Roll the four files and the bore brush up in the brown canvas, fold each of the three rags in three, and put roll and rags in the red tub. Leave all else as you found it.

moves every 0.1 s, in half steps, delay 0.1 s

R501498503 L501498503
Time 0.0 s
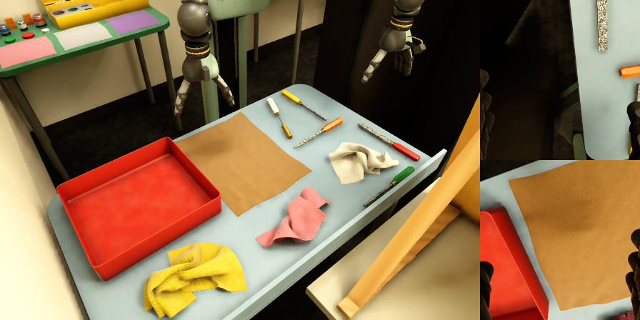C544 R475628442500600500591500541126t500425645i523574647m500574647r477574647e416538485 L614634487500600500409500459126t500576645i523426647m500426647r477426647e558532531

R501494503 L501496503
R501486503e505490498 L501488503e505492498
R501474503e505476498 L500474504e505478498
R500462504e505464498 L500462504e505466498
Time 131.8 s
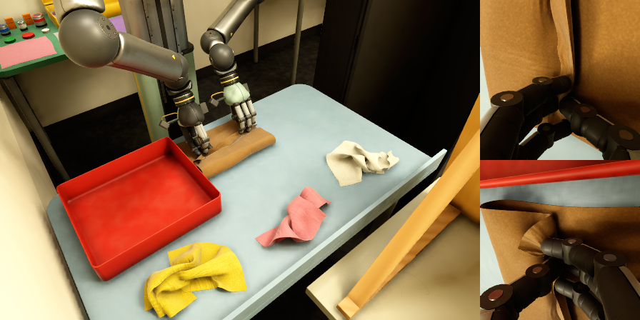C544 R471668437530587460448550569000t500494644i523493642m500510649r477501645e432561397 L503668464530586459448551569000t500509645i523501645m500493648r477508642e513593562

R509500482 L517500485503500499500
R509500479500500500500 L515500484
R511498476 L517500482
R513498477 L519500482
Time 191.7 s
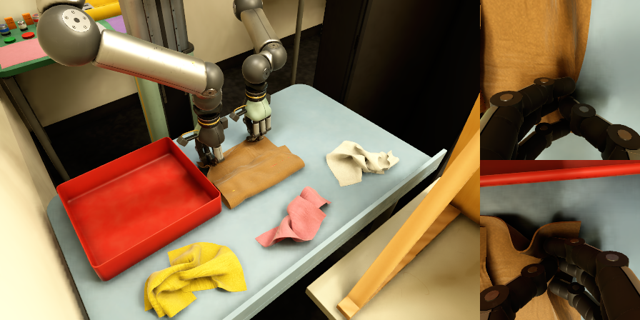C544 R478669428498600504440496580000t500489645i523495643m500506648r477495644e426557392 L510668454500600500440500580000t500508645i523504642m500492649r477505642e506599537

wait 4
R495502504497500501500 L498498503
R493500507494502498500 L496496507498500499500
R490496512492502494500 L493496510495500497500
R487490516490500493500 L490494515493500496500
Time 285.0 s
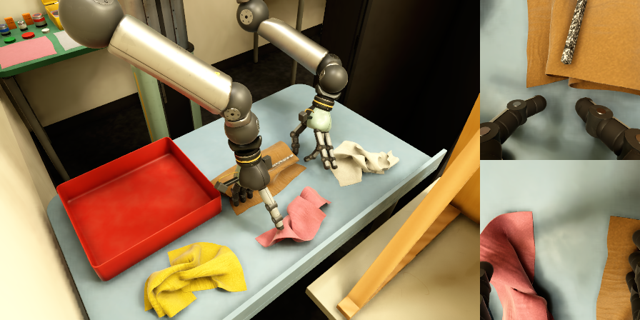C544 R512664377518595476443530577126t500425645i523574646m500574647r477574647e439549391 L546670433467586461435510576027t500524645i523397629m500479647r477399631e509595510

L502468504503504502500m500502500r500499499
L502458501505504503500t500499500m500501500r500498498
L497462498505504503500e513486466
Ri500499501 L488470492503504502500e517488475
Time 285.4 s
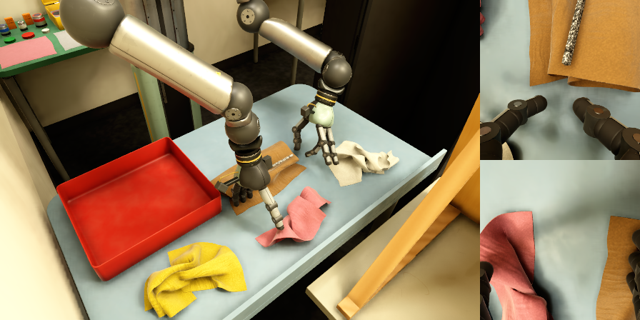C544 R512664377518596476443529576126t500425645i523574646m500574647r477574646e439549392 L546665433466586463437508577024t500522645i523397629m500480647r477399631e509594505

L487480494503502502500e511492483
L492490497
hold
hold
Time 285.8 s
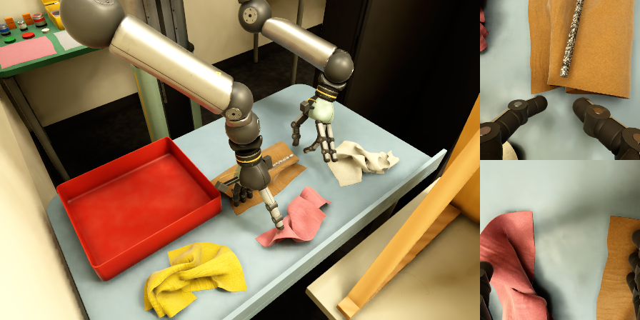C544 R512664377517596476443530576126t500425645i523574647m500574647r477574646e439549392 L544660432464587466438505578024t500522645i523397629m500480647r477399631e511592501

hold
L501496498
L507492493499500497500
L516486487496498495500e521500509
L523478479494496494500e533502515
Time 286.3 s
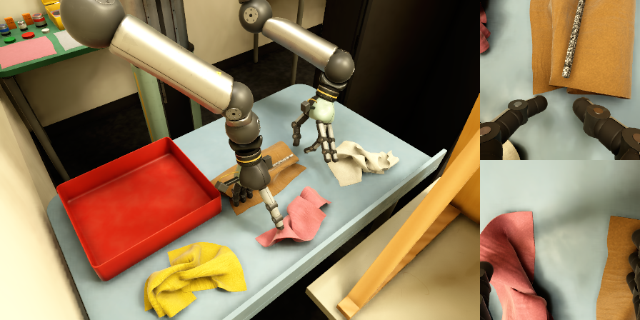C544 R512664377517596476443530576126t500425645i523574647m500574647r477574646e439549392 L545659431464587466438505578024t500522645i523397629m500480647r477399631e511592501

L527474474496496492500e539500517
L525470469496496492500e544498517
L522470467493496493500e549496520
L514470468493498493500e551496524
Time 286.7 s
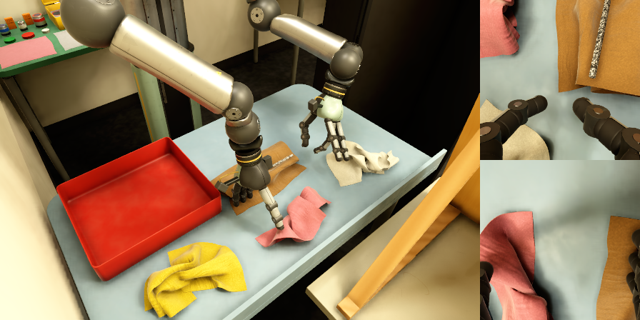C544 R512664377517596476443530576126t500425645i523574647m500574647r477574646e439549392 L551654425470587462436511576024t500522645i523397629m500480647r477399631e519592504

L504476472493500496500e554494526
L493482478e556492528
L484490487497502501500e555490529
L475500498499502502500e551488531
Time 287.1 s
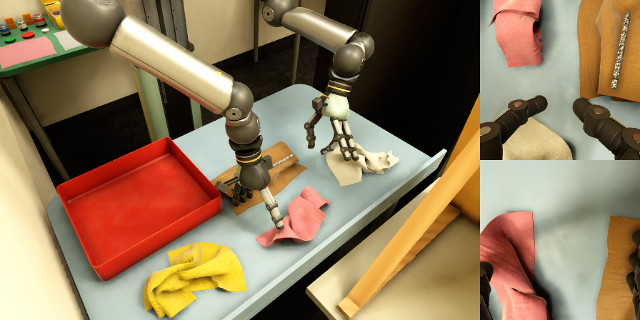C544 R512664377517596476443530576126t500425645i523574647m500574647r477574646e439549392 L552649419473587458436516575024t500522645i523397629m500480647r477399631e530591510

Ri500498500 L468508508501502506500e549486530
L465516517503504507500e546486528
L466520526504504508500e541486525
Rm500501500r500500501 L467522531506502509500e535486523
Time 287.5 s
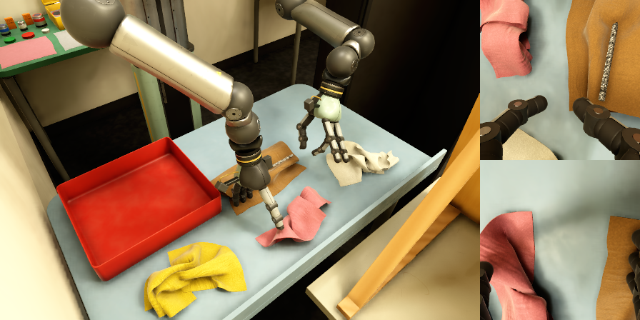C544 R512664377517596476443530576126t500425645i523574646m500574647r477574646e439549392 L546651420470587460437514577024t500522645i523397629m500480647r477399631e540588517

L472522532506502509500e529486517
Ri500499501 L477518528507502507500e523488513
L483512522e517492507
L491506513502500504500
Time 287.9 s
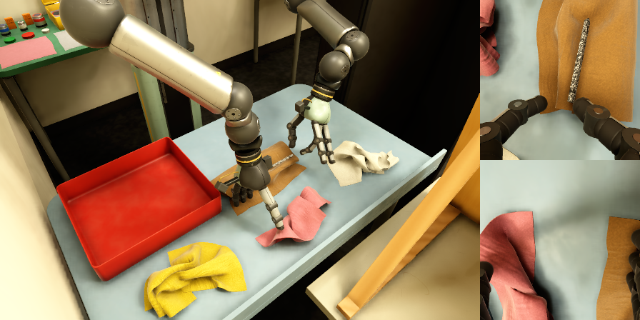C544 R512664377518596476443530576126t500425645i523574646m500574647r477574647e439549392 L540656426465587465438506578024t500522645i523397629m500480647r477399631e546586522

hold
hold
hold
L491510496
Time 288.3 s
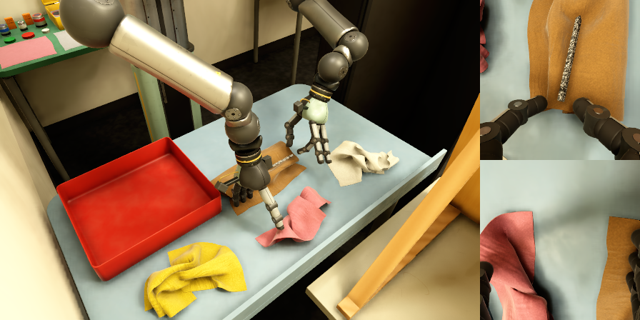C544 R512664377518596476443530576126t500425645i523574647m500574647r477574647e439549391 L539657428463586466438504578024t500522645i523397629m500480647r477399631e547585523

L484520492
Rr500500499 L482526488
Rm500501499 L483526489
Ri500500501 L489520495
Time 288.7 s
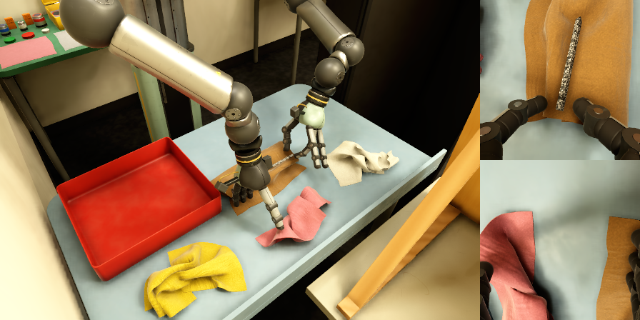C544 R512664377518596476443530576126t500425645i523573647m500574647r477574647e439549392 L536661426463586466438504578024t500522645i523397629m500480647r477399631e546586521

Ri500501500 L496512499
L499506502
Ri500500499m500499500
hold
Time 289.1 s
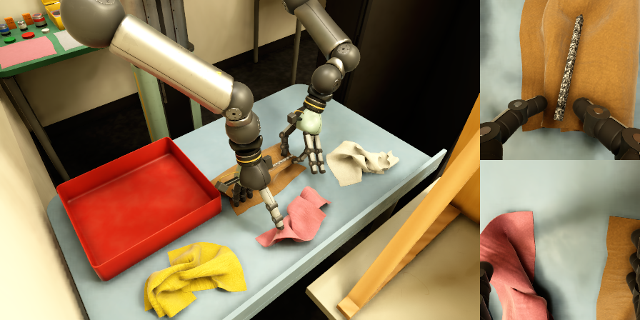C544 R512664377517596476443530576126t500425645i523574647m500575646r477574646e439549392 L535664425463586466438504578024t500522645i523397629m500480647r477399631e544587520

L498500499t500499500
Rr500500501
Rm500500501
Ri500501500
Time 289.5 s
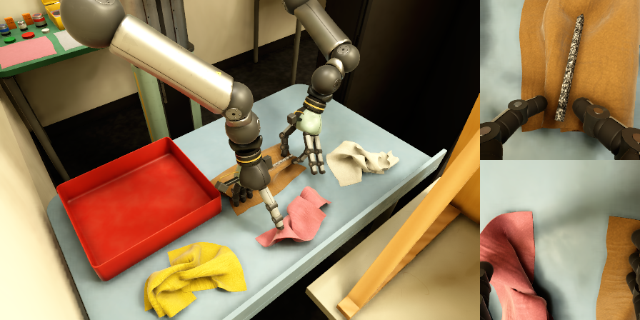C544 R512664377517595476443530576126t500425645i523574646m500574646r477574646e439549392 L535665425463586466438504578024t500521645i523397629m500480647r477399631e544587520

Lt500498500m500502500r500498498
Lt500495500m500505500
Lt500495500
Lt500495500m500505500
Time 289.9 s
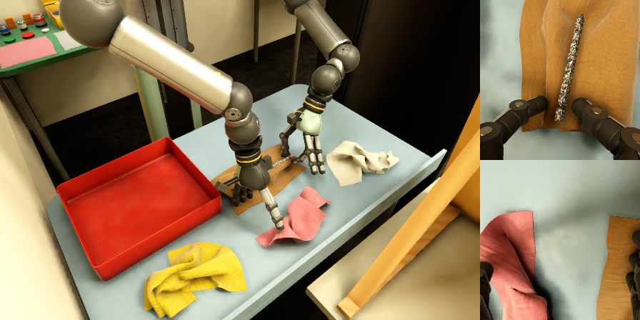C544 R512664377518596476443530576126t500425645i523574646m500574647r477574647e439549391 L535665425463586466438504578020t500519645i523397629m500482647r477400631e544587520

Lt500495500m500505500
Lt500495500m500505500
Lt500495500m500505500
Ri500501500m500499499r500500499 Lt500495500m500506500
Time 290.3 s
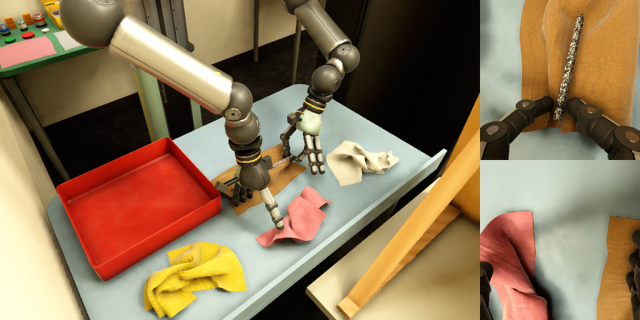C544 R512664377518596476443530576126t500425645i523574646m500574647r477574647e439549391 L535665425463586466438504578009t500514645i523397629m500487647r477400631e544587520

Lt500500499m500506500
Lm500507499
Lt500501499m500509498
Rm500501500 Lm500509499
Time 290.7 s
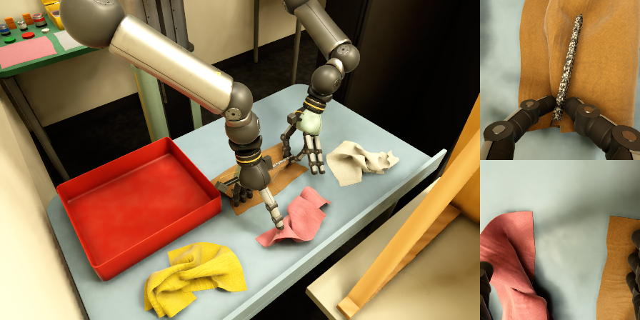C544 R512664377518596476443530576126t500425645i523574647m500573646r477574646e439549392 L535665425463586466438504578005t500513645i523397629m500490648r477400631e544587520

hold
Rr500500501 Lt500496499m500507497r500498498
Lt500492498i500503503m500512494r500501500
Lt500491497i500506505m500513493r500504504
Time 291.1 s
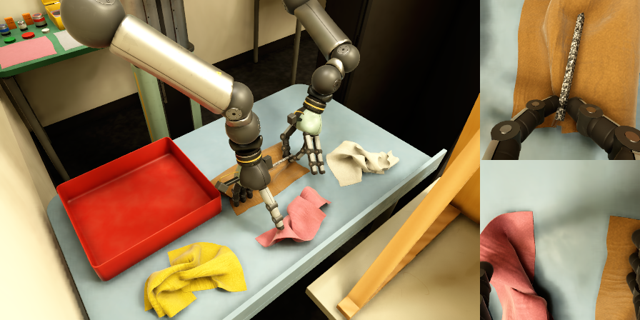C544 R512664377517595476443530576126t500425645i523574647m500574646r477574646e439549392 L535665425463586466438504578003t500515645i523397629m500494649r477400632e544587520

Li500507505r500506505
Li500506505r500506504
Li500506505r500505504
Li500507505r500505503
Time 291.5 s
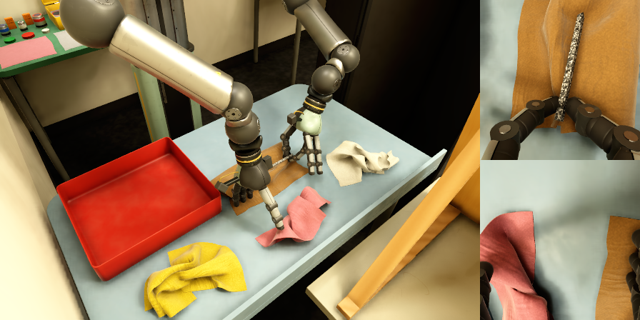C544 R512664377518596476443530576126t500425645i523574647m500574646r477574647e439549392 L535665425463586466438504578001t500514645i523404635m500495648r477406637e544587520

Lr500505503
L499498502
L499494502i500505503r500505503
L501488503
